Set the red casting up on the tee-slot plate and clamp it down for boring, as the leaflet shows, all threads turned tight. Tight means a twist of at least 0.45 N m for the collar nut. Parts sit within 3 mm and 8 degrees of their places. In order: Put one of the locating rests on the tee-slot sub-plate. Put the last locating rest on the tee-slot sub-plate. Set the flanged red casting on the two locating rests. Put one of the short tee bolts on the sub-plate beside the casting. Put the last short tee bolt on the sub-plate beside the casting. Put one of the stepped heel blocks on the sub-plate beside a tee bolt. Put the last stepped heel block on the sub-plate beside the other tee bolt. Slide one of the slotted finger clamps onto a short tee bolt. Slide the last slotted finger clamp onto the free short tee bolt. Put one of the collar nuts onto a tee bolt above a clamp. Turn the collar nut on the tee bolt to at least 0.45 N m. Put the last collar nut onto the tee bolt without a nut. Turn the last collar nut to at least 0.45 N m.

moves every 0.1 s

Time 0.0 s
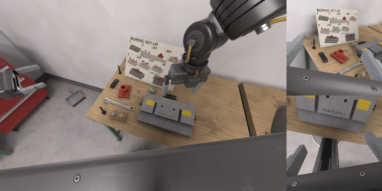C556 R536585311500600500599500512110e596504324 L389582333579510560559509420110e347582226

hold
B499500495
B495500482
L501499500 B491500465
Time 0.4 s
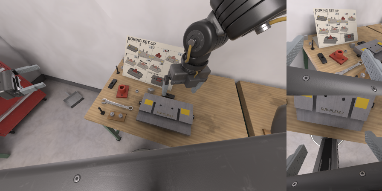C556 R537585311500600500599500512110e595504325 L389582333579510560559508420110e348582224

R503500498 L503498499 B487501450
L504498499 B485501439
L503499500 B483501434
B483501436
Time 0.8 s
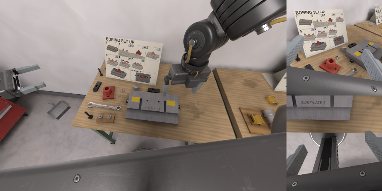C556 R537585311500600500599500512110e593504327 L389582333579511560559509420110e347582223

B484501441
B488501452
B492500467
L499501500 B496500485
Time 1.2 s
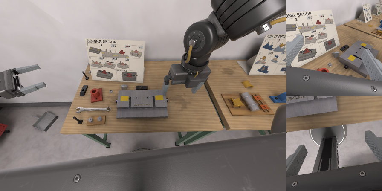C556 R537585311500600500599500512110e595504325 L389582333579510560559509420110e347582226

R498500502 L498501500
hold
hold
hold
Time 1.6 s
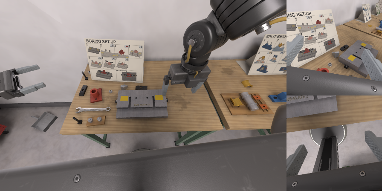C556 R537585311500600500599500512110e597504323 L389582333579510560559508420110e348582226

hold
hold
hold
hold
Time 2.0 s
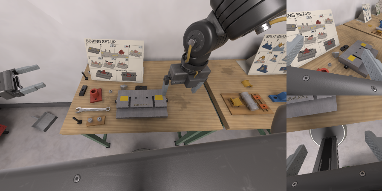C556 R536585311500600500599500512110e596504324 L389582333579510560559509420110e347582226

hold
L502501500
L506502501498501500500
L510505502496501500500
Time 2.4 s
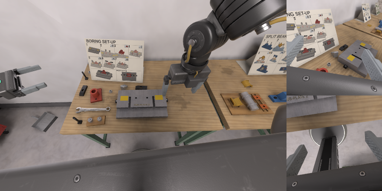C556 R536585311500600500599500512110e596504324 L391583333580511559559507419110e347582226

L514508504495501500500
L518511504494502499500
L523512504493503499500
L527514504491503500500
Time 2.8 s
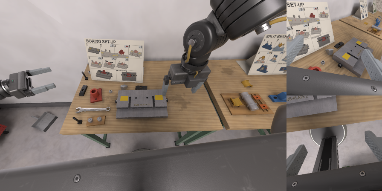C556 R537585311500600500599500512110e596504324 L399587335582516555556499417110e348583230

L531516503490504501500
L533517502489504502500e501500518
L536519501488504503500e500496520
L537519499487504504500e500495522
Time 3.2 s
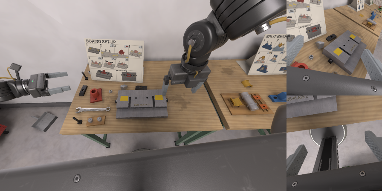C556 R536585311500600500599500512110e596504324 L413595336584527547551487415110e348583238

L538520497487504505500e501495524
L538521495487504506500e502494525
L537523492487504508500e502492526
L533523490487504510500e502490526
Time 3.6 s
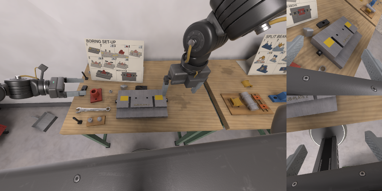C556 R536585311500600500599500512110e596504324 L429604333583542535548476416110e349581248

L529523488488503511500e502487526
L525523486488502512500e502484526
L519523484489502513500e502482525
L513523483490501515500e502479524
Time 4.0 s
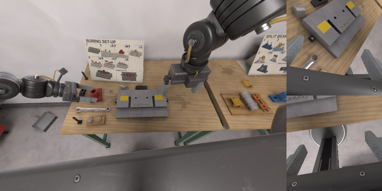C556 R536585311500600500599500512110e596504324 L438614328575561524550470419110e350575259

L507523483492500516500e502477522
L501522483493499516500e502477519
L495519484494498516500e502476517
L490517484495498516500e503476516
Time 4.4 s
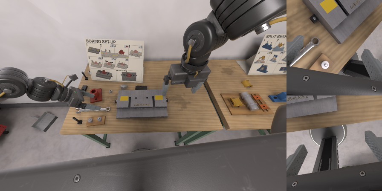C556 R536585311500600500599500512110e596504324 L438622321559579519558475423110e350566267

L485515485496498516500e503476514
L482513487497497516500e502475512
L479511489498496515500e502474510
L479508490498496513500e502476508
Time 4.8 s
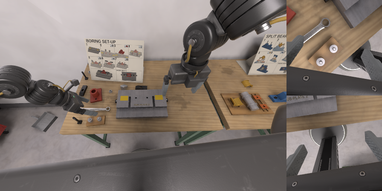C556 R536585311500600500599500512110e596504323 L430627316540590518566486427110e351555271

L478506491499496512500e502478506
L479504492500497511500e503480504
L481502493500497510500e502485504
L484502494500497508500e502487503
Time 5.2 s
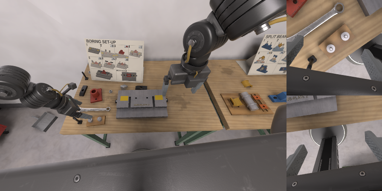C556 R537585311500600500599500512110e596505324 L422630312525595519571496430110e352548273

L487501496500498506500e502490502
L490500497500498505500e501490502
L494499498
L497500499
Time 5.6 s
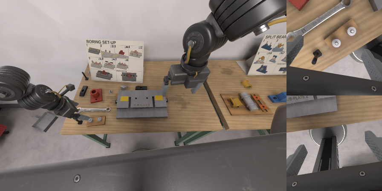C556 R536586311500600500599500512110e596505324 L418630311519596520573500432110e352545273

hold
hold
L500499500
hold
hold
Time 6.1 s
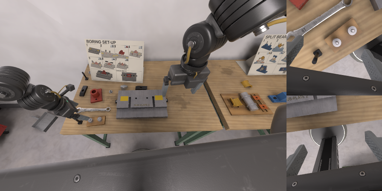C556 R536586311500600500599500512110e596505324 L418630311519596520573500432110e352545273

R502499500500501500500 L500503499500500500460
R514495501500506500500e517491485 L502517494500500501460
R526490502500511500500e531481471 L504531490500500501460
R532489501500513500500e534467457 L504532490500500500460
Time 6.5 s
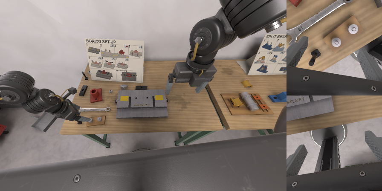C556 R542583312500600500600500504110e603500318 L419636309518596520573500432087e353548274

R533492501500513500500e525454447 L503525493501500500460
R533494501500513500500e516451442 L502520495501500500473
R532495502500513500500e508457444 L500511497
R534497502500514500500e507469452 L499504499
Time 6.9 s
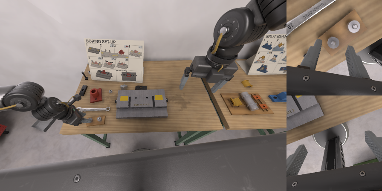C556 R555581313500600500599500486110e610482296 L419644307518596520573501432046e353554275

R538500503500516500500e517488465
R543502503500517500500e535513480
R547505503500518500500e548532488
R547507503500518499500e550542493
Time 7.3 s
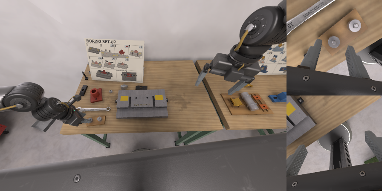C556 R572581314499600501593501463110e624485286 L420644307519596521573501432046e353554274

R540509502500516499500e541541495
R531510502500513499500e531535497
R519508501500509499500e518524499
R509504500
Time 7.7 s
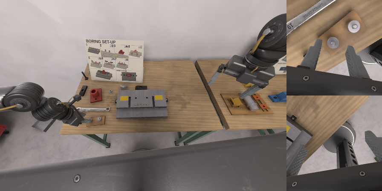C556 R585585315499600500584501446110e637500283 L419644307518596521573501432046e352554274

hold
R500500500
L500500500
L500502500
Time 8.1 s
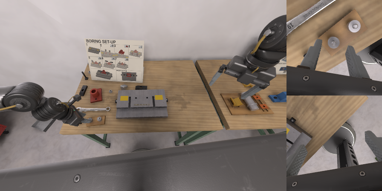C556 R586585315500600501584501445110e638500284 L419644307518596521573501432046e353554274

L501512501
L501522502499500500500
L502525502
L502522503
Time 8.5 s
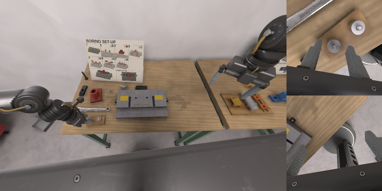C556 R586585315500600501584501445110e638500284 L420652308518596520573500432046e354559276

L501513501
Le500500501
hold
L500499500500500499460
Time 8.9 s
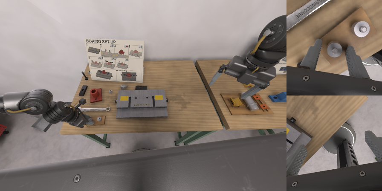C556 R586585315500600501584501445110e638500284 L420655308519596520573500432046e354560276

L500500500500500499460
L500500500500500500460
L500500500
hold
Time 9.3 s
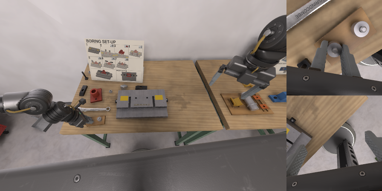C556 R586585315500600501584500445110e638500284 L420655308519596520573500432025e354560276

hold
L501490501
L503480504500499500500
L511477516500498500500
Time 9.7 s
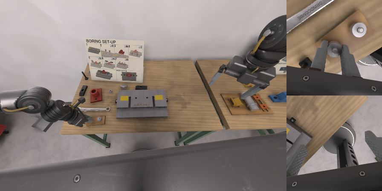C556 R586585315500600501584500445110e638500284 L421651309519596520573500432025e354558276

L522480526500497500500
L532483532500496500500
L539484532500495500500e536485547
L543486530500495501500e542486549
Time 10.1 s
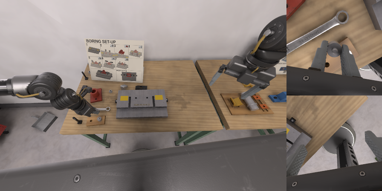C556 R586585314500600501584500445110e638500283 L432644321518596521577499436025e365553292

L545488526500495501500e545490545
L547490523500495500500e546493540
L548492522500495500500e549494536
L548493521501495500500e549496532
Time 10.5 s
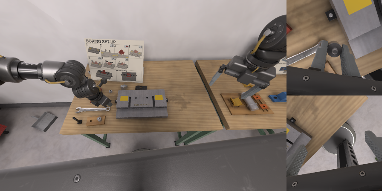C556 R586585315500600501584500445110e637500284 L451640331516596521581500442025e384550309

L549495520501495500500e551496529
L549497519500495500500e551499525
L550498519500496500500e552500520
L550501518500496499500e550502517
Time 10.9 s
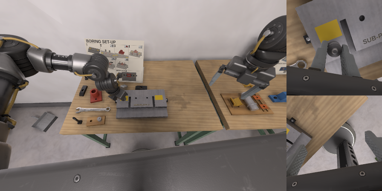C556 R585585315500600501584500445110e637500284 L471639339514596522585500447025e405549320

L548504518501495499500
L539506516501496500500
L528506512501497500500
L515503506
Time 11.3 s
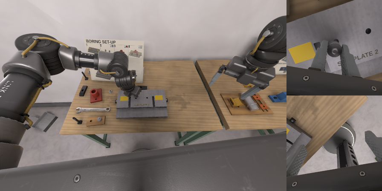C556 R585586314500600501584500445110e637501284 L488641346513596524588500452025e423551324

hold
L499499500
hold
hold
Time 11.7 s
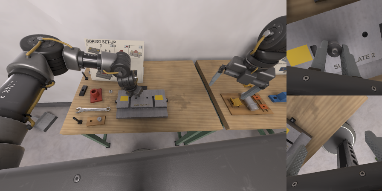C556 R586585315500600501584500445110e638501284 L489641346513596524588500453025e424552324

L499504500
L498509500499500500500
L497511500
L498511500
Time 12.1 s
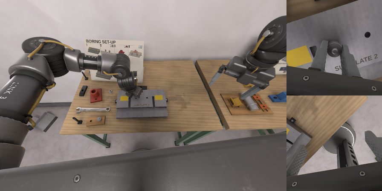C556 R585585315500600501584501445110e637501284 L489644347513596523588499453025e424554324

L499511499
L499510499
L499507500
hold
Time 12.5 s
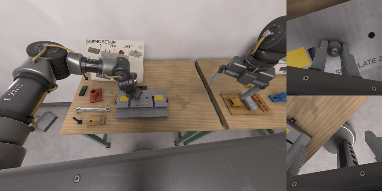C556 R585585315500600501584501445110e637501284 L489648346513596523588499453025e423557324

hold
L499501500500500500512
hold
hold
hold
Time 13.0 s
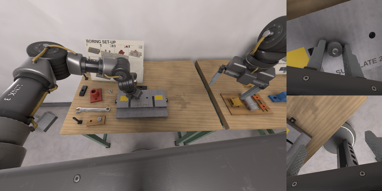C556 R585585315500600501584501445110e637501284 L489648346513596524588499453037e424557324

hold
hold
hold
hold
L500486500
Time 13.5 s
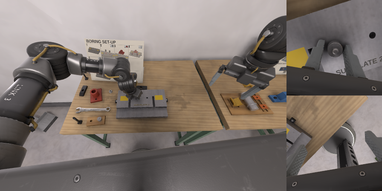C556 R585585315500600501584501445110e637501284 L489648346513596523588499453037e424557324

L497474499500500500509
L486472491500503500500
L474479482500507500500
L463487476500510500500
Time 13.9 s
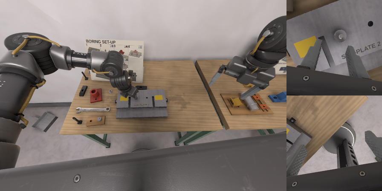C556 R585586315500600501584501445110e637501284 L481638342515596523585500447046e416550323

L457493473500511500500
L455497471500512499500e449493483
L456500471500512499500e448497479
L456502470500512500500
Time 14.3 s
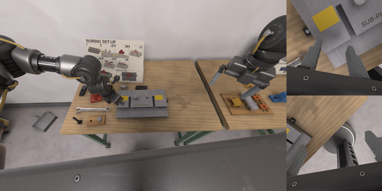C556 R586585314500600500584501445110e638501284 L464636330519596521575499434046e396547316

L456504471500511500500
L456506471500511499500
L456508471500511499500
L456511471501512499500
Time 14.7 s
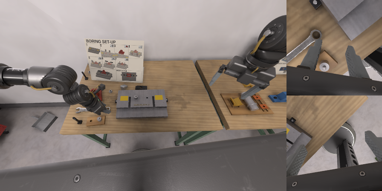C556 R586585315500600501584501445110e638501284 L446639318523596518563499423046e375551302

L459513472501511499500
L466513477501509500500
L475511484501507500500e477505470
L487507491500504500500e487503483
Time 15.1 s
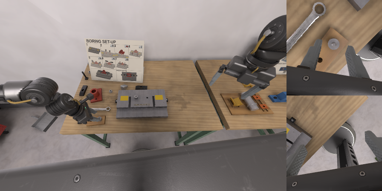C556 R586585315500600501584500445110e638500284 L433644310526595517553500415046e360555286

Le495501494
hold
hold
hold
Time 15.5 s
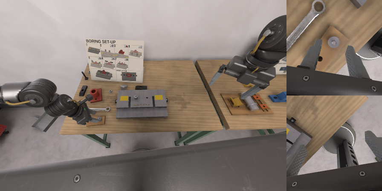C556 R585585315500600501584501445110e637500283 L433644309526595516553500415046e358556284

L501512501
L503523503
L504527503
L503522503
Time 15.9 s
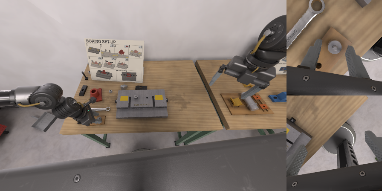C556 R586585315500600501584500445110e638500283 L434653310526595516553500415046e360561285

L502513501
hold
hold
L500499499500501500460
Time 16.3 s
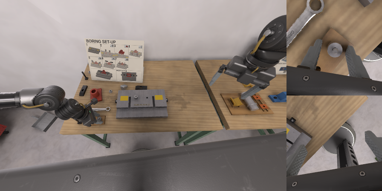C556 R586585315500600501584501445110e638500284 L434655310526595516553500415046e361564286

L500500500500501500460
L500500500500500500460
L500500500500500500460
L500500500500500500473
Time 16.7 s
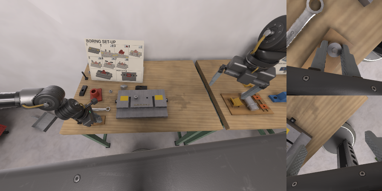C556 R586585315500600501584500445110e638500284 L434655310526595516552500415025e361564285

hold
hold
hold
L501489500
L505479502500499500500
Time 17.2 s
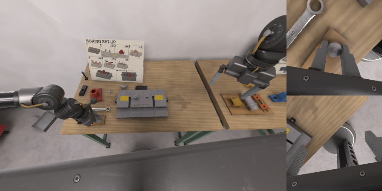C556 R586585315500600501584500445110e638500283 L435652310526595516553500415025e361563285

L519476508500498500500e514483522
L534479513500497500500e529484537
L545482516500496500500e543486545
L550485518500495500500
